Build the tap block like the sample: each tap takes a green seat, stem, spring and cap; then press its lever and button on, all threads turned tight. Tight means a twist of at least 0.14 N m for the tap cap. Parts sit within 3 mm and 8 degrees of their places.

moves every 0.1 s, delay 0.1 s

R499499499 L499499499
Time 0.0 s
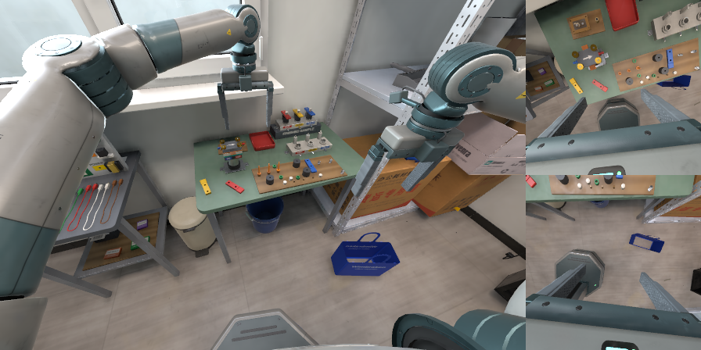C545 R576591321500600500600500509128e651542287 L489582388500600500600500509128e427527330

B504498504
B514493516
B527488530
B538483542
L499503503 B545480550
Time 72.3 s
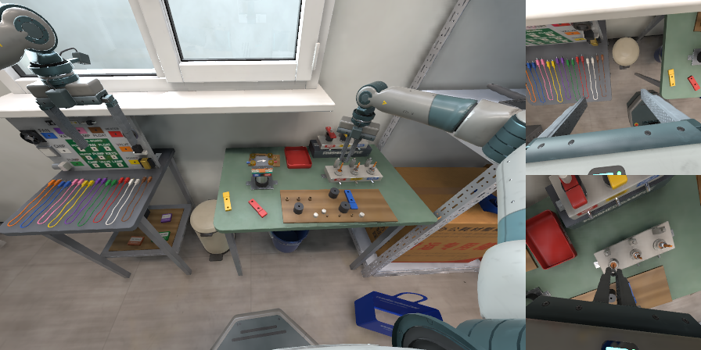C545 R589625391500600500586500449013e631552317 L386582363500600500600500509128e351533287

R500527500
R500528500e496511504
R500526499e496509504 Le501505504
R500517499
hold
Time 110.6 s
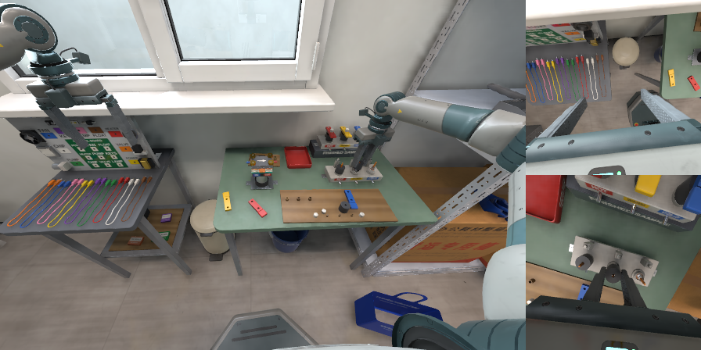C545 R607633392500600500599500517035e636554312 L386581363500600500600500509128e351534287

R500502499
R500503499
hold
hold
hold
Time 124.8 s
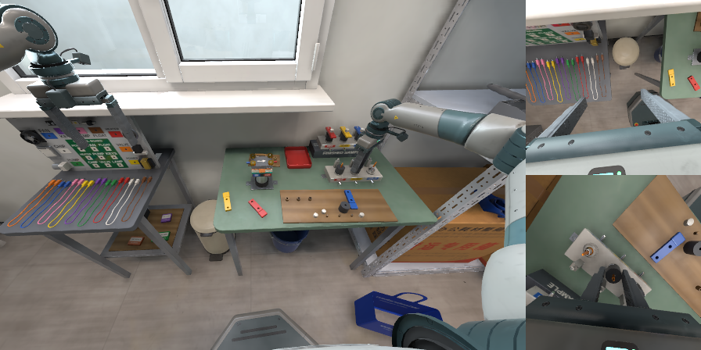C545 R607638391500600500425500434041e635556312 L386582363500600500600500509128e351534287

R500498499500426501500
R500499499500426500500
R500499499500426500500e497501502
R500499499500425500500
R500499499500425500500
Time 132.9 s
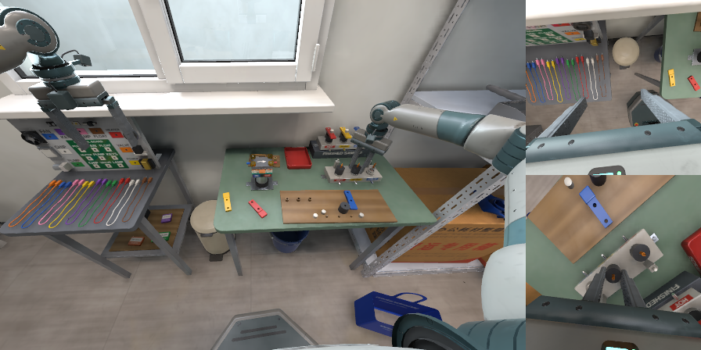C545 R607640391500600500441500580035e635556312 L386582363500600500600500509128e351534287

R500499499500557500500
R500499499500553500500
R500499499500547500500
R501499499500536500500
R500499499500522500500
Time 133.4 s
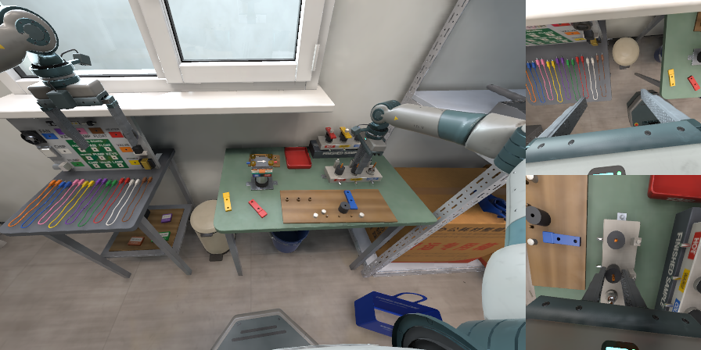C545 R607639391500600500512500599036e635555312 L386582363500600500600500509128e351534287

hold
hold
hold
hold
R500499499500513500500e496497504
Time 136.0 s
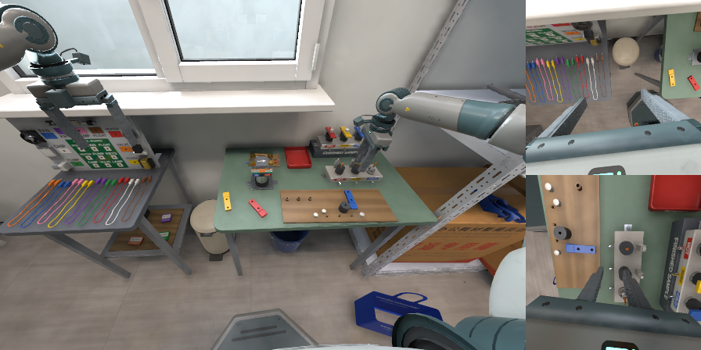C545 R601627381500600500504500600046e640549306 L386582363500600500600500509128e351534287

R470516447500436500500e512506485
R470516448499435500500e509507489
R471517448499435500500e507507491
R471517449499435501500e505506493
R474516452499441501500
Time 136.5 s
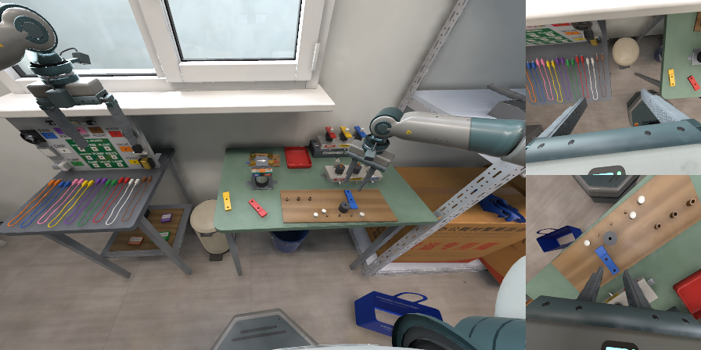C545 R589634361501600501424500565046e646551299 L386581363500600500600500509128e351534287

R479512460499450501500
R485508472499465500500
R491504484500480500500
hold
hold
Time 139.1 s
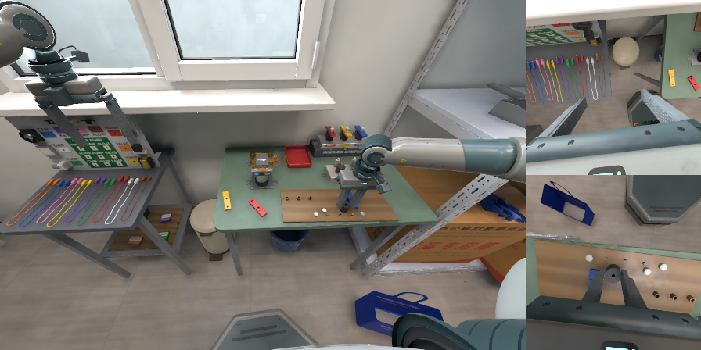C545 R580644346500600500400500500035e646555298 L386580363500600500600500509128e351533288

R513471513500452500500e502487496
R520474520500445500500
R527479527500442500500
R530483531500442500500
R532484533500442500500
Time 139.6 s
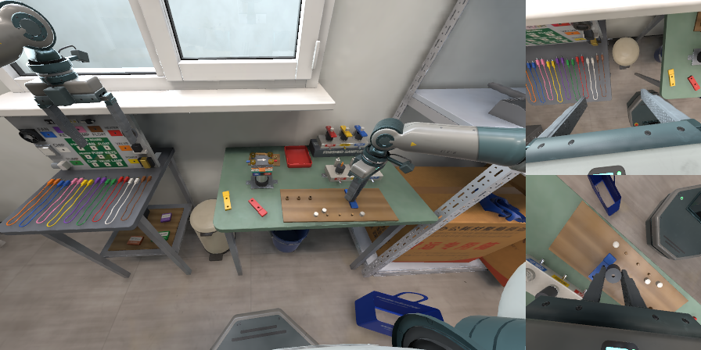C545 R587635353500600500420500440035e648551296 L386580363500600500600500509128e351533288

R532485533500442500500e498496503
R532485533501442500500e497495504
R532486533501442499500e495495507
R533486533501442499500e494495508
R533485533501442499500
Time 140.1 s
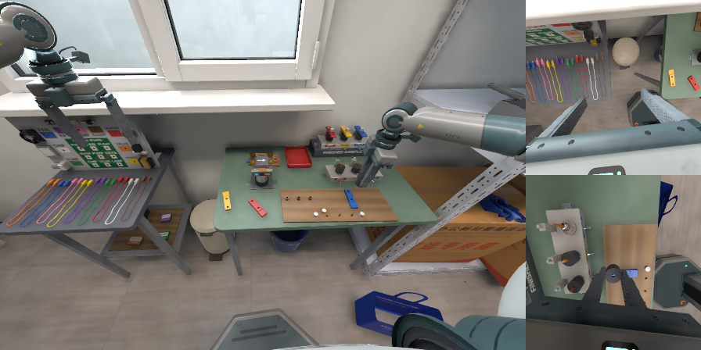C545 R600630366500600500489500401035e647550296 L386581363500600500600500509128e351534288

R533485534501441500500
R533484535500441500500
R535485536500442499500
R535484536501442499500
R533486534501442499500e484495520
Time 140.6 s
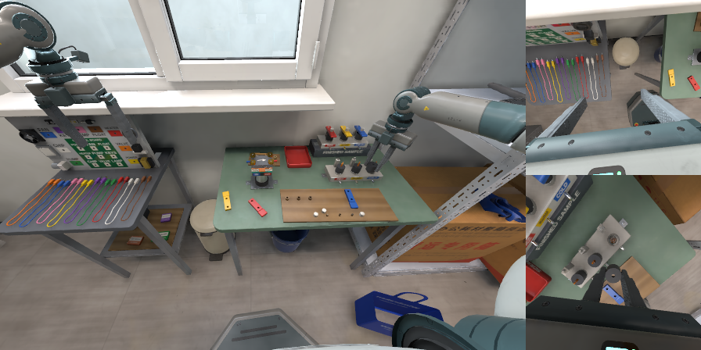C545 R614624381499600499565500424035e645549300 L386580363500600500600500509128e351534288

R531488531501442499500
R525495525501447499500
R518503517501455499500
R510507510501468500500
hold
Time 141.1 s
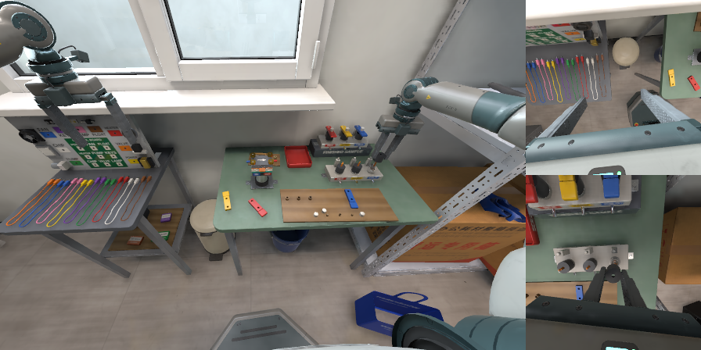C545 R625622391500600500600500491035e639549307 L386580363500600500600500509128e351533287

hold
R500500499500498499500
hold
hold
R499508499500500500500
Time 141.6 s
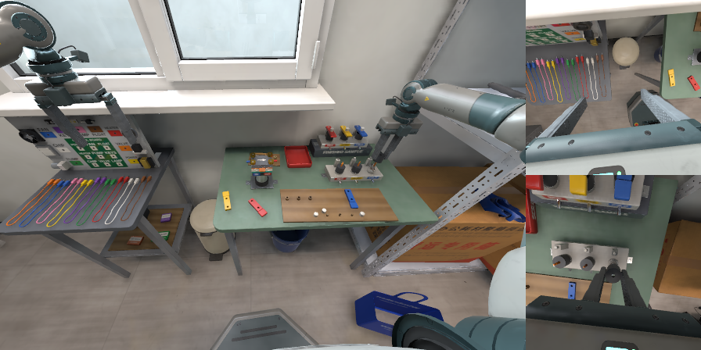C545 R626623392500600500600500497035e639549308 L386580363500600500600500509128e351533287

R499517499
R500524499
R500524499
R500517499
R500510499
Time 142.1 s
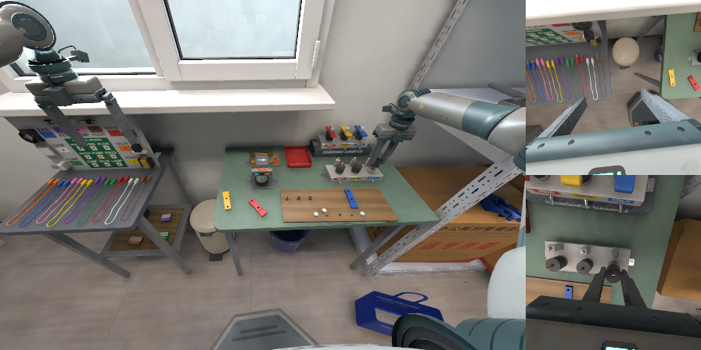C545 R626631392500600500600500497035e639552308 L386580363500600500600500509128e351533287

R500504499
R500502499
R499502499
R499503499
hold
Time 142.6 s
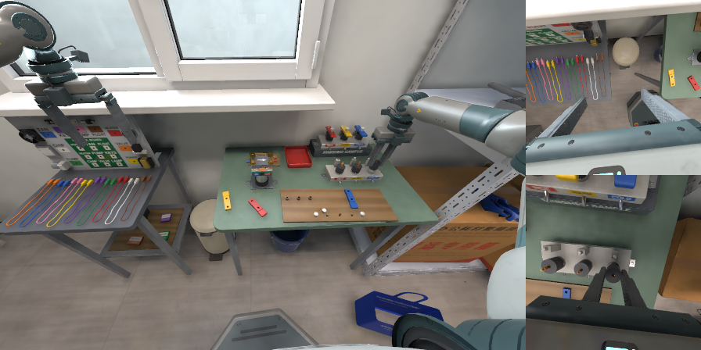C545 R626633392500600500600500497035e639553308 L386580363500600500600500509128e351533287

hold
R500499499
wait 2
R500500499
R500502498
R500504498
R500504499
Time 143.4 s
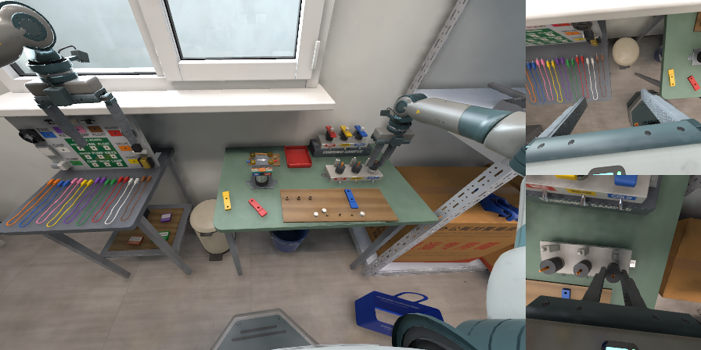C545 R626634392500600500600500497035e639554308 L386580363500600500600500509128e351533287

R500504499
R500504499500504500500
R500502499500523500500
R500501499500545500500e497499502
R500501499500562500500
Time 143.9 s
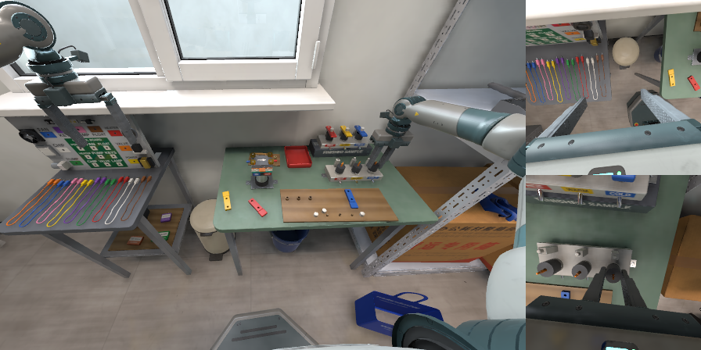C545 R626636392500600500599500485035e639554309 L386580363500600500600500509128e351534288

R500501499500570500500
R500501499500573500500
R500501499500574500500e497499503
R500501499500574500500
R500501499500574500500
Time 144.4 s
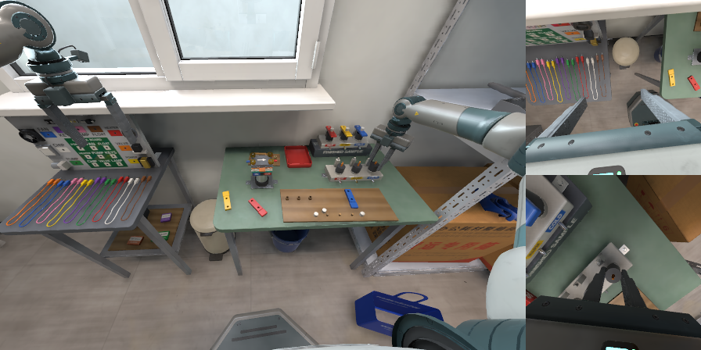C545 R626636392500600500543500410035e638554309 L386580363500600500600500509128e351533288

R500501499501574500500e498496502
R500501499501574500500
R500501499500574500500
R500501499500574500500
R500501499500574500500
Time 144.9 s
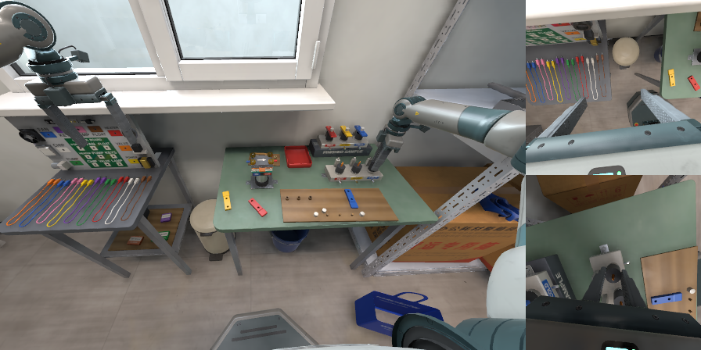C545 R626636392500600500445500417035e638552309 L386580363500600500600500509128e351533288

R500501499500574500500
R500501499500574500500e497497503
R500501499500574500500
R500501499500574500500
R500501499500574500500
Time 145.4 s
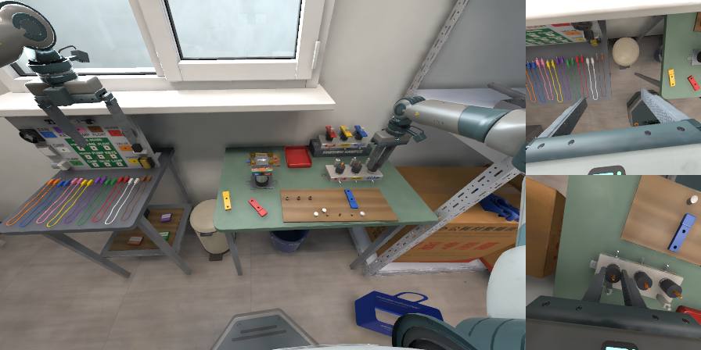C545 R626636392500600500400500495035e638552309 L386580363500600500600500509128e351534288

R500501499500574500500
R500501499500574500500e496497505
R500501499500574500500
R500501499500574500500
R500501499500574500500
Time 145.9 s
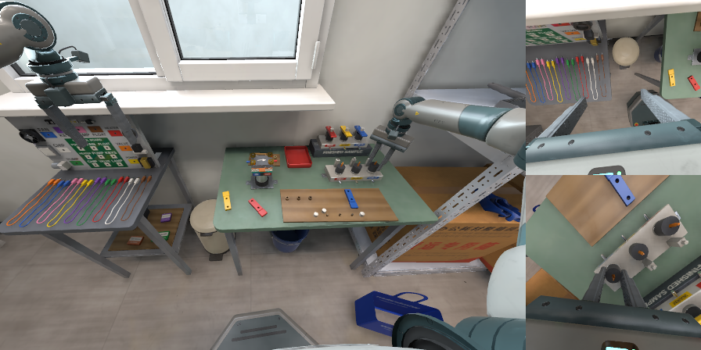C545 R626636392500600500444500583035e638550309 L386580363500600500600500509128e351534288

R500501499500574500500
R500501499500574500500
R500501499500574500500e495496506
R500501499500574500500
R500500499500571500500
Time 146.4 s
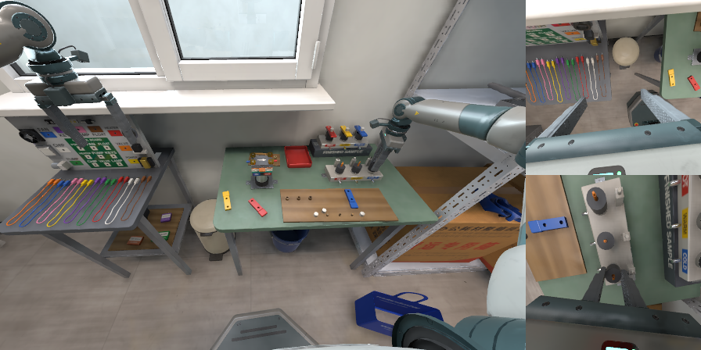C545 R626636392500600500542500591035e638549309 L386580363500600500600500509128e351533288

R500500499500552500500
hold
hold
hold
hold
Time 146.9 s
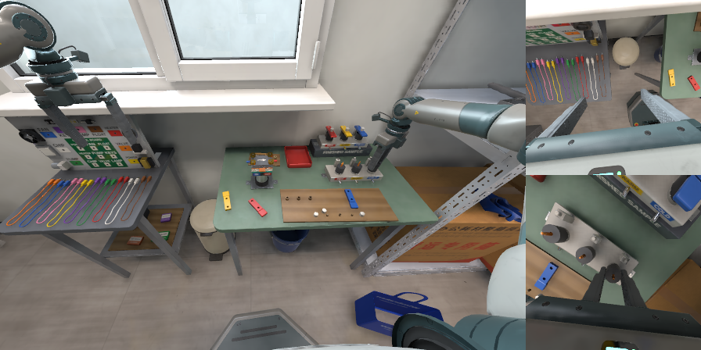C545 R626636392500600500589500546035e637548310 L386580363500600500600500509128e351533288

hold
R500500499500500500510
R500500499500500500505
hold
hold
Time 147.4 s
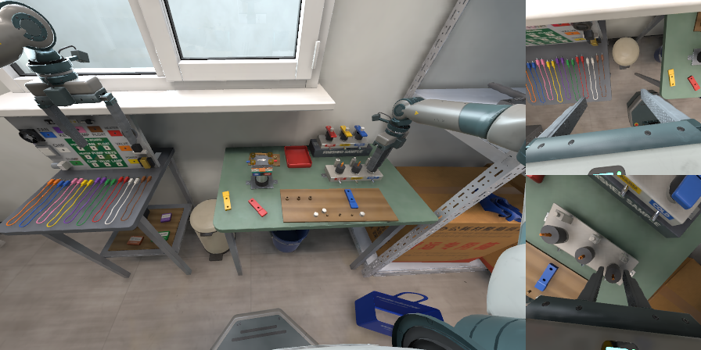C545 R626637392500600500589500545040e637548310 L386580363500600500600500509128e351533287

R499498499500488500500
R499498499500466500500
R500498499500445500500
R500498499500432500500
R500499498500427500500e499503501
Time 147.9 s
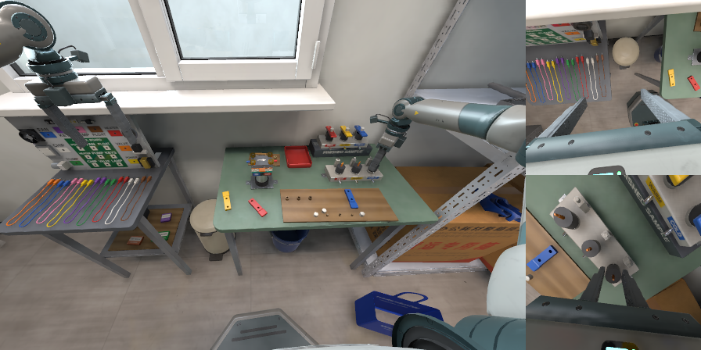C545 R626636392500600500557500582040e637549309 L386580363500600500600500509128e351533287

R500499499500426500500
R500499499500426500500
R500499499500426500500
R500499499500426500500
R500499499500425500500e498503502
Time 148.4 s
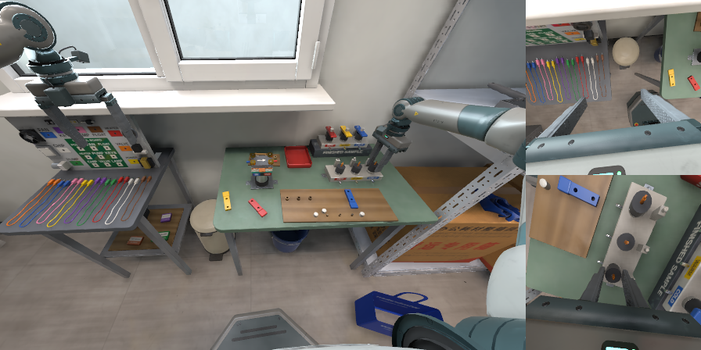C545 R626637392500600500468500595040e638550309 L386581363500600500600500509128e351534287

R500498499500425500500
R500498499500425500500
R499498499500426500500
R500499499500426500500
R500499499500426501500e498502502
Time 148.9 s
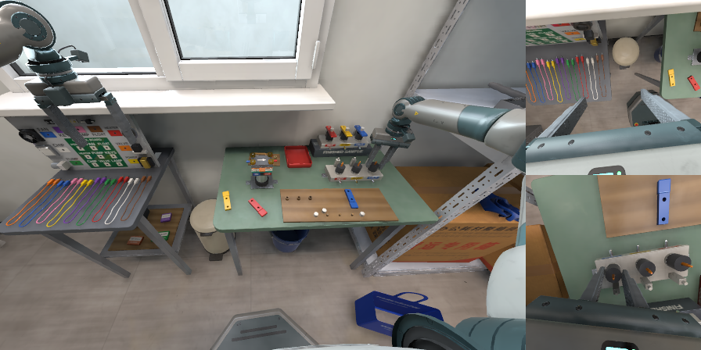C545 R626636392501600500400501509040e638552309 L386580363500600500600500509128e351533287

R500499499500425501500
R500499499500425500500
R499499499500425500500
R499499499500426500500
R500499499500426500500e498503502
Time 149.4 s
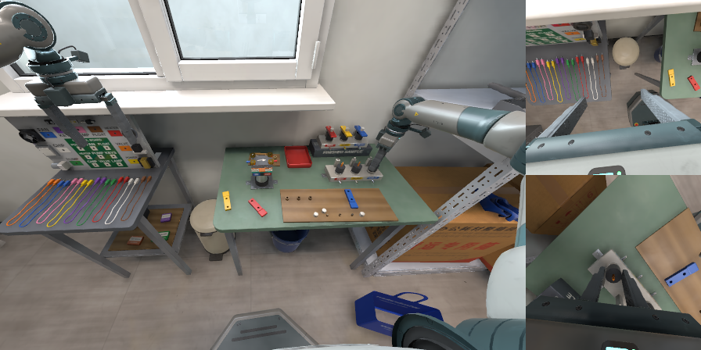C545 R626637392500600500442500418040e638553309 L386580363500600500600500509128e351534287

R500499499500426500500
R500499498500425500500
R499499498500425500500
R499499499500425500500e497500503
R500498499500426500500
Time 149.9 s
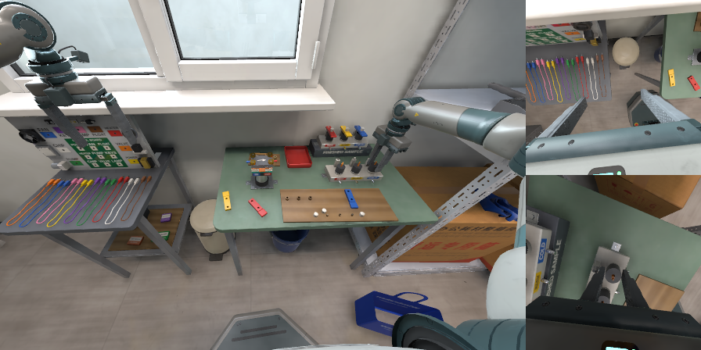C545 R626637392500600500542500409040e639554308 L386580363500600500600500509128e351534287

R500498500500426500500
R500498499500426500500
R500499499500425500500
R500499499500438500500
R500499499500460500500
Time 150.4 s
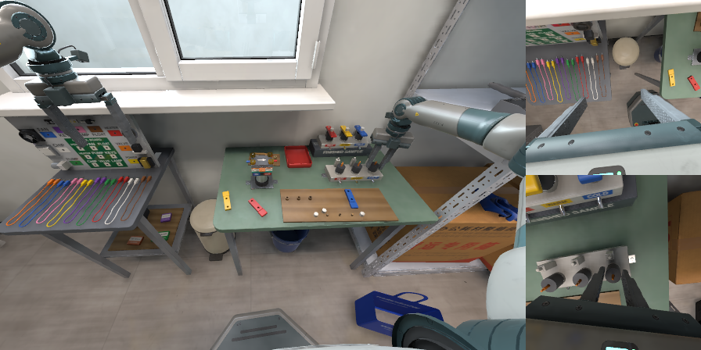C545 R626636392500600500598500480040e639554308 L386580363500600500600500509128e351533287

R499499499500481500490
hold
R500499499
hold
R500499499500513500494
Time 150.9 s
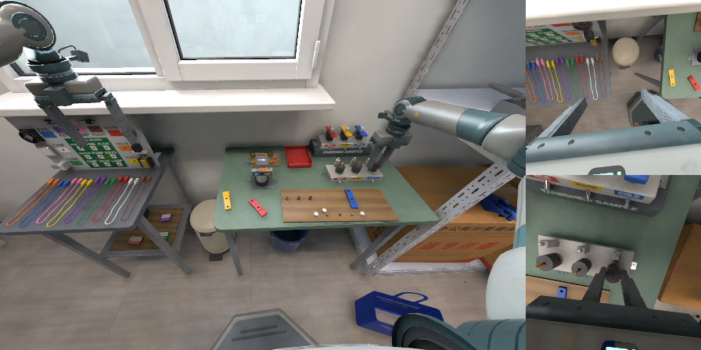C545 R626636392500600500600500505035e639555308 L386580363500600500600500509128e351533287

R500499499500535500500e497498503
R500499499500556500500
R500499499500568500500
R500499499500572500500
R500499499500574500500e497498503
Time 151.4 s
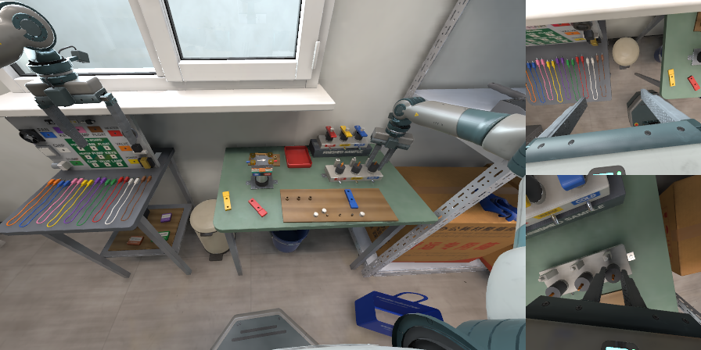C545 R626637392500600500585500448035e639555308 L386581363500600500600500509128e351534287

R500499499500574500500
R500499499500574500500
R500499499500574500500
R500499499500575500500e496496505
R500499499500575500500
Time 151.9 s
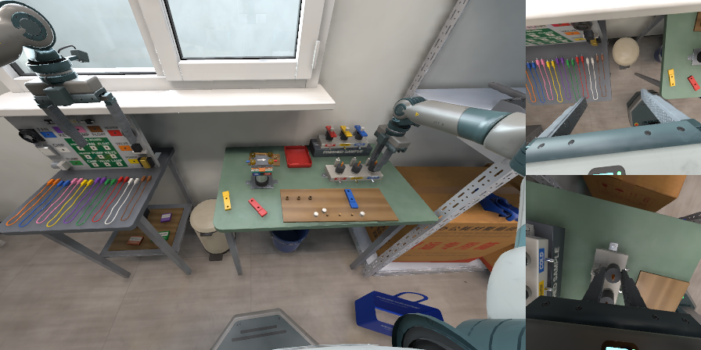C545 R626636392500600500488500401035e639553308 L386580363500600500600500509128e351533287

R500499499500575500500
R500499499500574500500
R500499499500574500500
R500499499500575500500
R500499499500575500500e496497504
